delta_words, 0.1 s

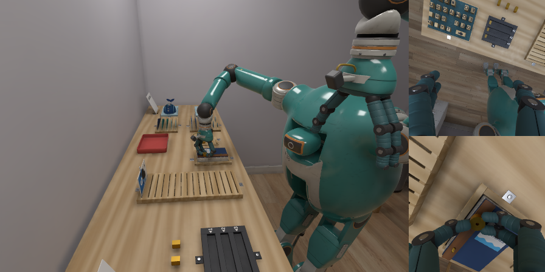R 7 538 992, 1 100 1, -69 0 72, 13, tips 0 -17 129, 12 15 130, -12 12 130. L 266 174 380, 0 100 0, -34 0 94, 126, tips 0 75 145, 12 -74 147, -12 -74 147. Base. Camera 580, 0 40 92, 100 0 0

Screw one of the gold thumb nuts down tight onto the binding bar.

R up 1 near 1 cw 28 tipleft 1 close 13t500511494i500490495m500491495 L right 0 B500500500
